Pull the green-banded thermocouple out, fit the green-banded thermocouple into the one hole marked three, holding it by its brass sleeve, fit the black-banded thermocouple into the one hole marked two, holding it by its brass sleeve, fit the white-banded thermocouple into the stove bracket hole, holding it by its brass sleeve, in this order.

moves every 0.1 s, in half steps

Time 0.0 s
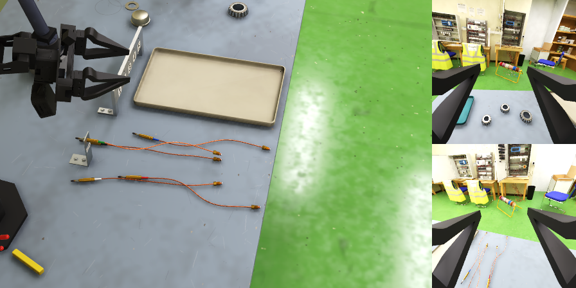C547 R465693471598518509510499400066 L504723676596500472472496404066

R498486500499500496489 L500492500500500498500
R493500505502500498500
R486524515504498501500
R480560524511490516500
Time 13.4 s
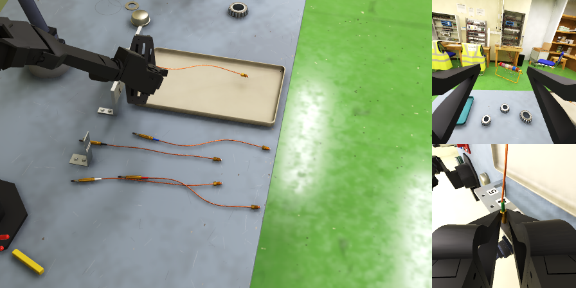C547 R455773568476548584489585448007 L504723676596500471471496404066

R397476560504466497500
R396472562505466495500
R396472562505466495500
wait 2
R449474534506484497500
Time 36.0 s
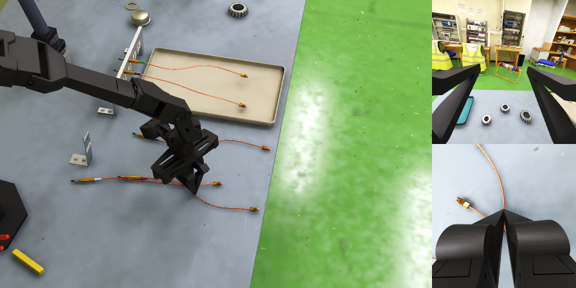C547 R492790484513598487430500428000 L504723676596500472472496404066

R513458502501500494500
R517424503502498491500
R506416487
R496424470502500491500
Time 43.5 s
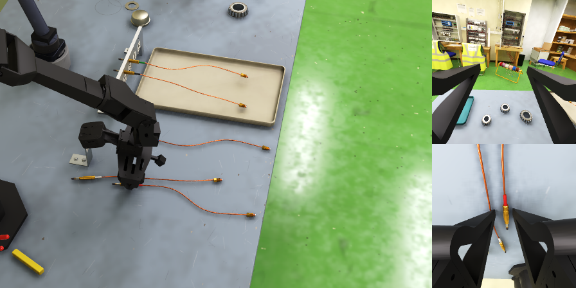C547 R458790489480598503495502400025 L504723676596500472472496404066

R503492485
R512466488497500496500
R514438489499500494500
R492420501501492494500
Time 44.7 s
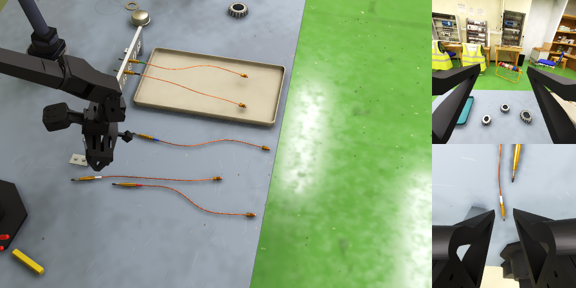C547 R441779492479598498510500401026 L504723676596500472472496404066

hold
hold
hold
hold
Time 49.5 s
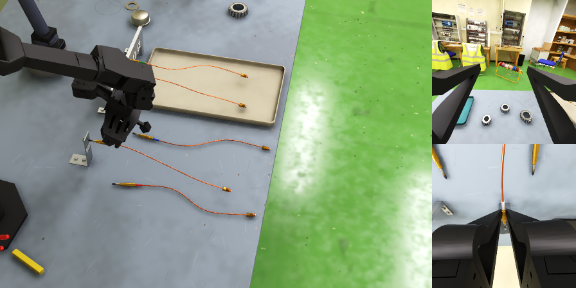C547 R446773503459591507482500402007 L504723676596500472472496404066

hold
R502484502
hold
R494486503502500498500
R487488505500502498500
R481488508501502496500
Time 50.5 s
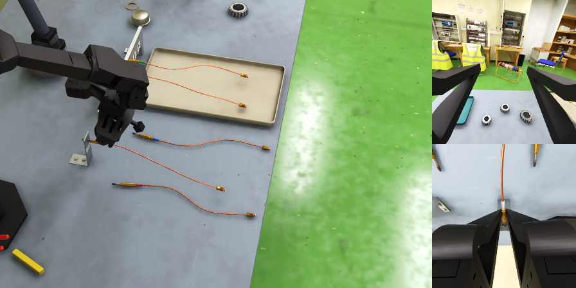C547 R443773503460591508481500402007 L504723676596500472472496404066

hold
hold
hold
R497486507
R495484507
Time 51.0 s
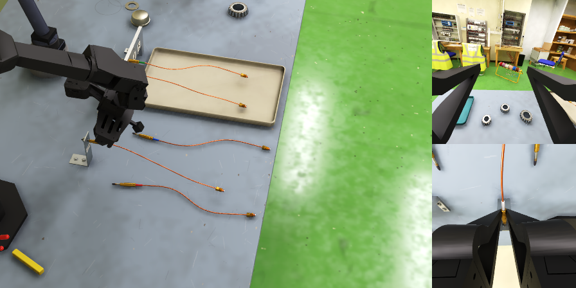C547 R443773503460591508481500402007 L504723676596500472472496404066

R491484508501500496500
R490486510502500498500
R489492508502500500500
R491498508500498502500
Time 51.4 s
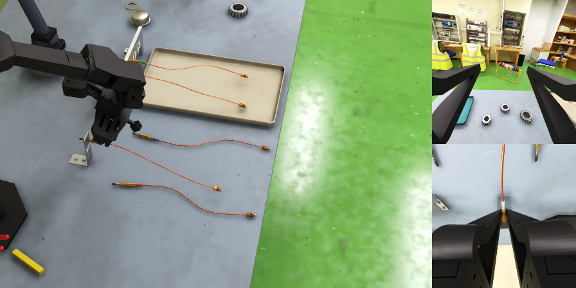C547 R442773504459591508481500402007 L504723676596500472472496404066

R489502506
hold
R489494508502498500500
R488484510
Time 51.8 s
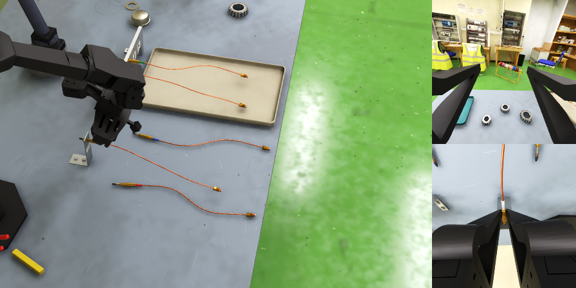C547 R441773504460591508481500402007 L504723676596500472472496404066

R480486512502496498500
R472490513499496496500
R466490516499494494500
R461492519500492498500
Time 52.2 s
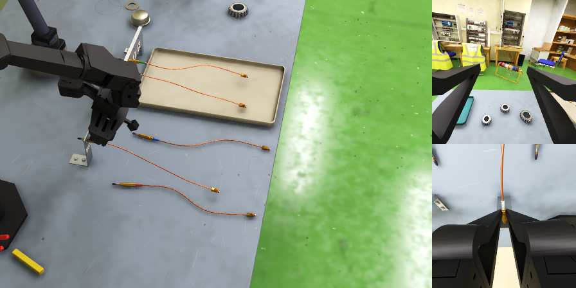C547 R441773504462592508480500402007 L504723676596500472472496404066

R467494520501490506500
R473494521505492515500
R475496521506492523500
R477496520507492527500
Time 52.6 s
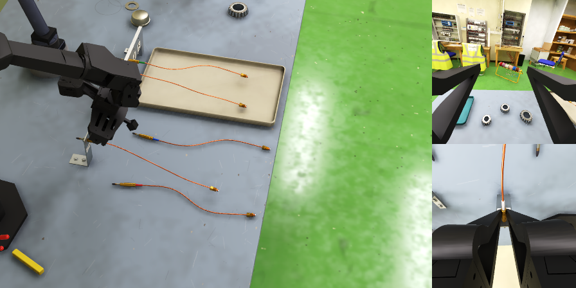C547 R440773504459591507482500402007 L504723676596500472472496404066

R473494519505490517500
R467494520503488506500
R467492518502492498500
R467492518501496494500
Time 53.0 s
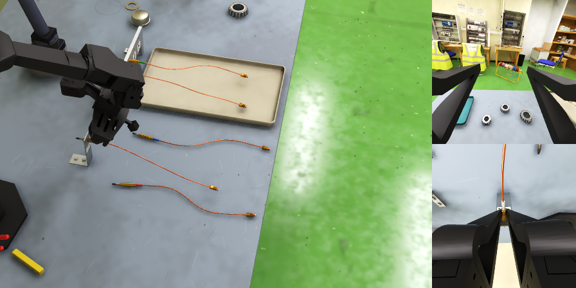C547 R439773504458590507483500402007 L504723676596500472472496404066

R471494520500500500500
R475494521501500508500
R472496524502494510500
R468496524502488512500
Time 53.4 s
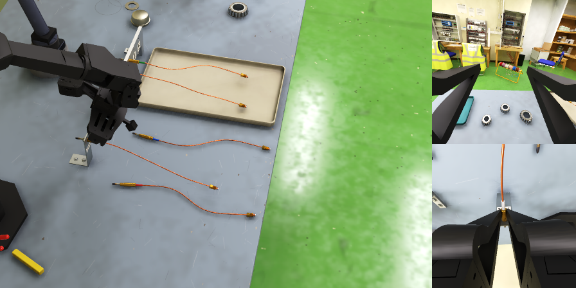C547 R439773504459591508481499402007 L504723676596500472472496404066

hold
R466496525504486509500
hold
hold
hold
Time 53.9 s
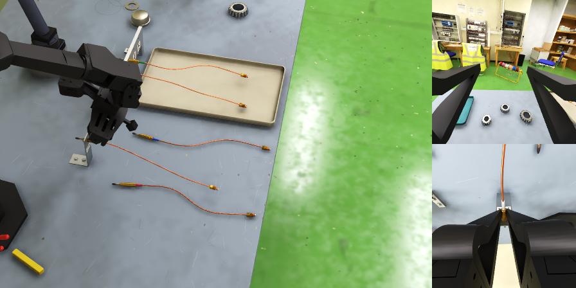C547 R439773504458591507482500402007 L504723676596500472472496404066

R486492515502496502500
R503488507502500498500
R509488504501502496500
R513486504503502493500
R509488504
R507488505501502496500
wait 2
R505488505503500495523
hold
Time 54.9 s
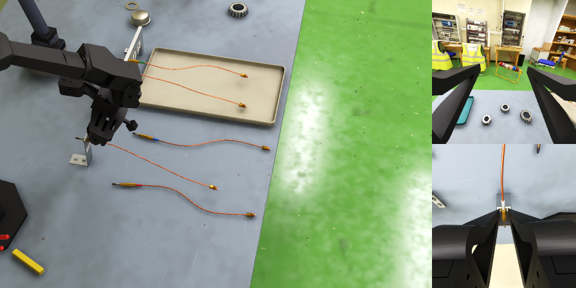C547 R439773504458591507482499402017 L504723676596500472472496404066

hold
R505488505
R507482505
R514456501503500493500
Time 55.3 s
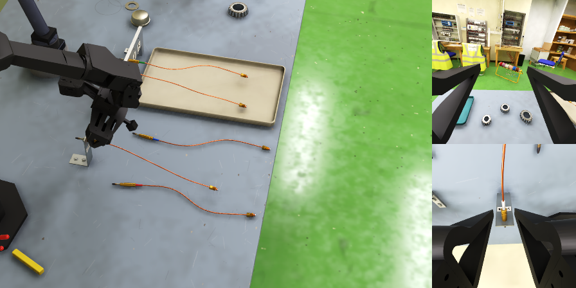C547 R439773504459591507482500402030 L504723676596500472472496404066

R520424500
R515384503504500491500
R505360505
R497364507505500493500
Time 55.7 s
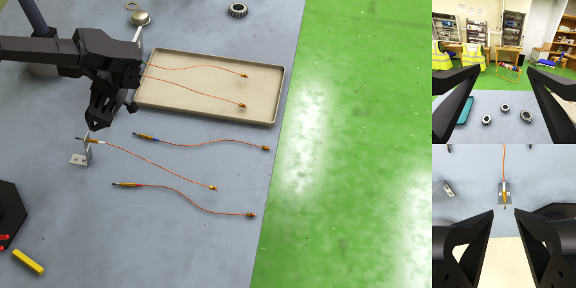C547 R440758504459591508482500402030 L504723676596500472472496404066

R495382505
R497418505
hold
hold
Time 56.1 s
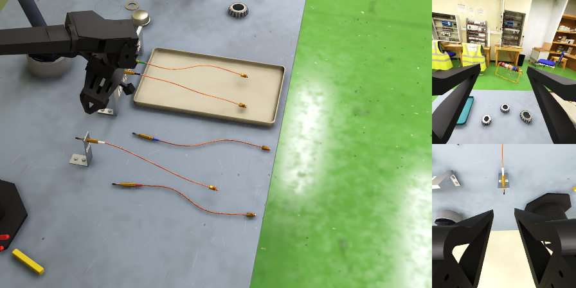C547 R440748504459591508482500402030 L504723676596500472472496404066

R501478506
hold
hold
hold
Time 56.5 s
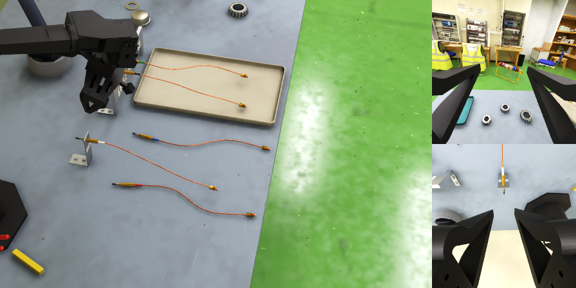C547 R440748504459591508482500402030 L504723676596500472472496404066

hold
hold
hold
hold
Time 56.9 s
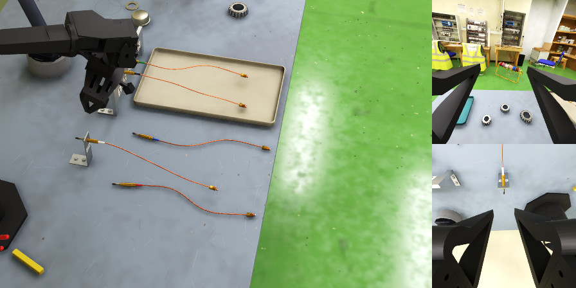C547 R440748504459591508482500402030 L504723676596500472472496404066

done
